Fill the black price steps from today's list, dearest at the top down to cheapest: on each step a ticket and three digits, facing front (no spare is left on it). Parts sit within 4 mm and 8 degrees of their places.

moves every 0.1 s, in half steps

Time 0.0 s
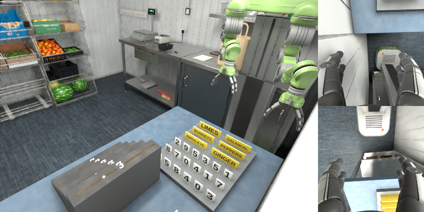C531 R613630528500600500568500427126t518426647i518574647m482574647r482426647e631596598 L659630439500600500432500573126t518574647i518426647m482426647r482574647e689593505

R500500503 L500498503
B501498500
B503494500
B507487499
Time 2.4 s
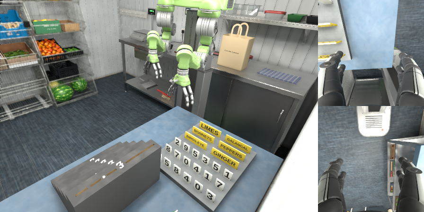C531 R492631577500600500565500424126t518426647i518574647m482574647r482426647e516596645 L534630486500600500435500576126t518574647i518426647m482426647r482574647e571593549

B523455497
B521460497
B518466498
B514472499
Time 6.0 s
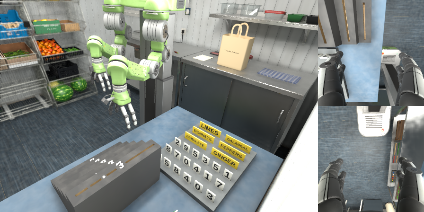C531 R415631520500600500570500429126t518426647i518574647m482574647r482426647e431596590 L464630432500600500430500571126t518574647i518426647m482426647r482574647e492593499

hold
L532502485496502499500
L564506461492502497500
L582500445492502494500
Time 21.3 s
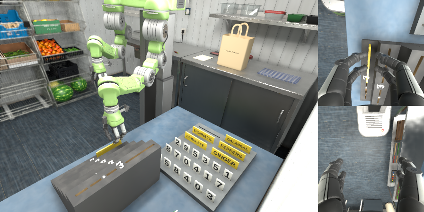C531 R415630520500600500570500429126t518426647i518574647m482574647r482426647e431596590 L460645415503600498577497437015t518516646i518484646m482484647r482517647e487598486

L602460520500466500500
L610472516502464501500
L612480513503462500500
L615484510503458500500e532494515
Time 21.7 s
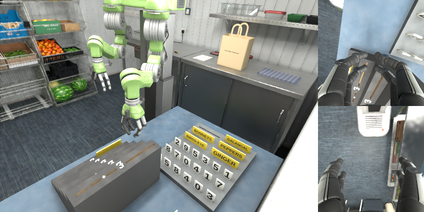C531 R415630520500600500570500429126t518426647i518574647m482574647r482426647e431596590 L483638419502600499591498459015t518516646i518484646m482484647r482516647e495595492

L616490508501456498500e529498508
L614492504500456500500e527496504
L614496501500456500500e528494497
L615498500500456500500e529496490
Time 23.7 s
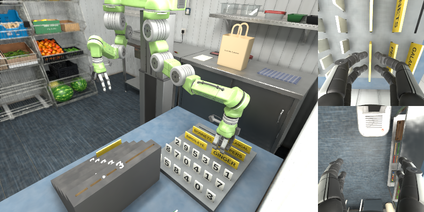C531 R415630520500600500570500429126t518426647i518574647m482574647r482426647e431596590 L580649407499600500570500572015t518516646i518484646m482484647r482516647e535588470

hold
L499500502500498500500
hold
L499498502500500500500
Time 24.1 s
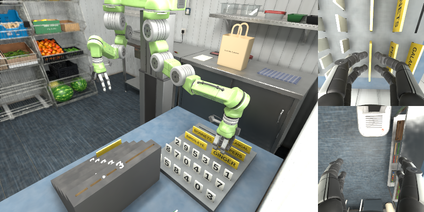C531 R415630520500600500570500429126t518426647i518574647m482574647r482426647e431596590 L580649407500600500569500572015t518516646i518484646m482484647r482516647e535588470

L499500502
L497512500
L498524499t500499500i500501500m500502500r500498500
L500528500t500496499i500506498m500506498r500493498
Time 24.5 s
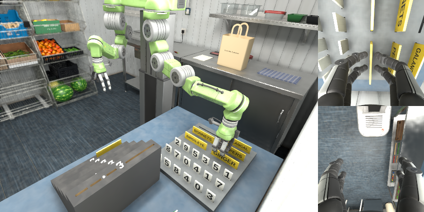C531 R415630520500600500570500429126t518426647i518574647m482574647r482426647e431596590 L580653406499600500569500572014t518515646i518485646m482485647r482516647e535589469

L500522503t500499500i500501500m500501500r500498500
L500512503t500496499i500507498m500507498r500493498
Lt500501501i500498501m500498501r500502501
hold
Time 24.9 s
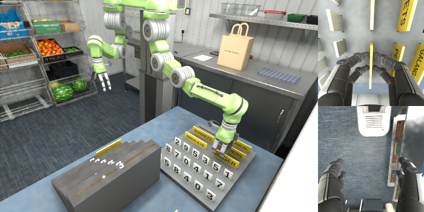C531 R415630520500600500570500429126t518426647i518574647m482574647r482426647e431596590 L580656407500600500569500572008t518513646i518488646m482489646r482512646e535590469

Lt500499501i500500501m500500501r500500501
Lt500495500i500503500m500504500r500496500
L499498502i500504500r500495500
Lt500495500i500504500m500505500r500495500
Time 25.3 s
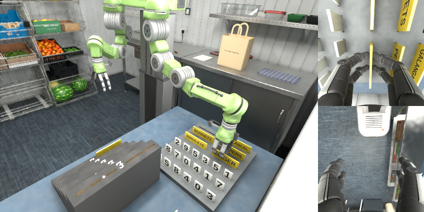C531 R415630520500600500570500429126t518426647i518574647m482574647r482426647e431596590 L580656406500600500570500572004t518510647i518489646m482490647r482510647e535590469

Lt500500499i500504500m500499500r500495500
Lt500496498i500505498m500506497r500494497
Lt500489495i500515493m500516492r500485492
Lt500483492i500523487m500525487r500477487
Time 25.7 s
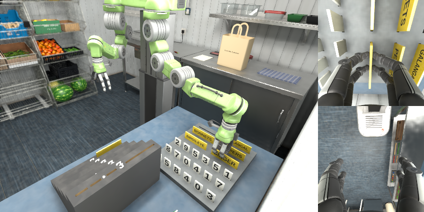C531 R415630520500600500570500429126t518426647i518574647m482574647r482426647e431596590 L580656407500600500569500572001t518508646i518491646m482491646r482508646e535590469

Lt500483491i500524486m500525486r500476486
hold
Lm500524487
Li500523487
hold
L500490503
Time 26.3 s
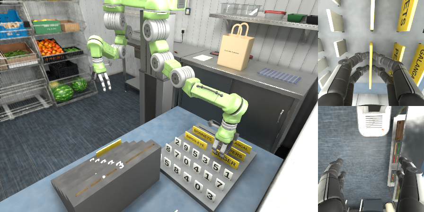C531 R415630520500600500570500429126t518426647i518574647m482574647r482426647e431596590 L580656407500600500570500572000t518507646i518491646m482491646r482508646e535590469

L500484503
L499482502
L498482503
L499480502
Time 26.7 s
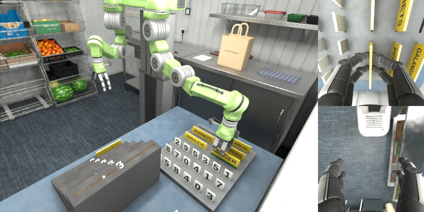C531 R415630520500600500570500429126t518426647i518574647m482574647r482426647e431596590 L580652406500600500569500572000t518507646i518491646m482491646r482508646e535589469

L500480503
L500478503
L500476503
L499482502
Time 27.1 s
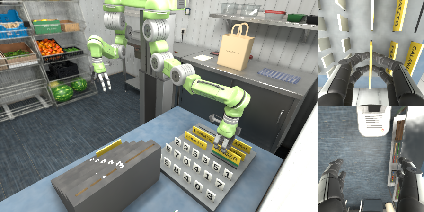C531 R415630520500600500570500429126t518426647i518574647m482574647r482426647e431596590 L580648406500600500569500572000t518507646i518491646m482491646r482508646e535587469

hold
hold
L500498503
L499494504501502498500
L493468509501506498500
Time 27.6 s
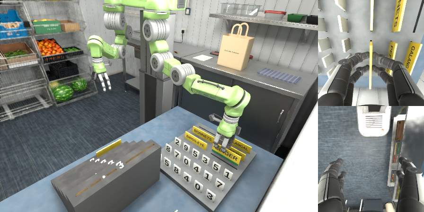C531 R415630520500600500570500429126t518426647i518574647m482574647r482426647e431596590 L579647407500600501570499571000t518507646i518491646m482491646r482508646e535587469

L480442515501512498500
L456434529502520497500e469498524
L431442545504528495500e450512540
L412458550504532495500
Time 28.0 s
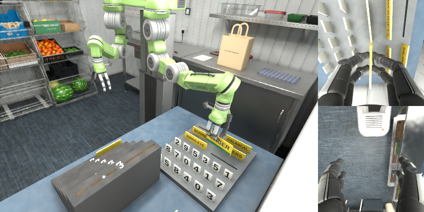C531 R415630520500600500570500429126t518426647i518574647m482574647r482426647e431596590 L569634413504600501581496559000t518507646i518491646m482491646r482508646e528587475

L402474550504534495500
L397486546504536495500
L396490540505538494500
L393492535505538494500
